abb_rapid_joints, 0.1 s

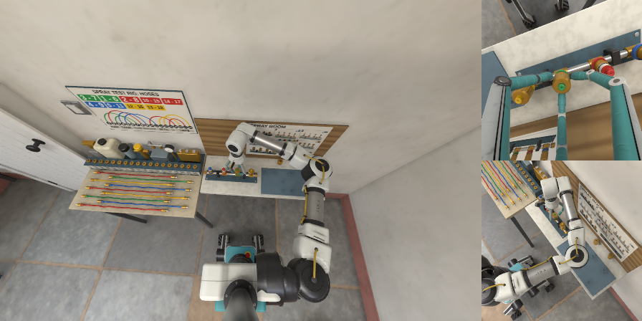R joints 93 21 -83 87 -93 96 -153, 536 22 91, 0 0 -100, 79 62 0, 38, tips 0 -25 200, 22 13 199, -22 13 199. Torso joints 281. Base. Camera 126 -4 979, 47 1 -88, 1 -100 0
MoveAbsJ [92.9,21.4,-83.0,87.3,-92.6,95.9,-152.7], vmax, fine, tool0;
g_MoveTo 38.4;
Set_thumb [0.0,-25.4,199.5];
Set_index [22.1,12.9,199.3];
Set_middle [-22.2,13.1,199.1];
Set_torso [280.9];
Set_base [0.0,0.0,0.0];

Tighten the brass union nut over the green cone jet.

MoveAbsJ [93.0,21.4,-83.1,87.3,-92.4,95.9,-165.1], vmax, fine, tool0;
Set_thumb [0.0,-24.9,199.2];
Set_index [21.7,12.3,199.4];
Set_middle [-22.0,12.8,199.1];
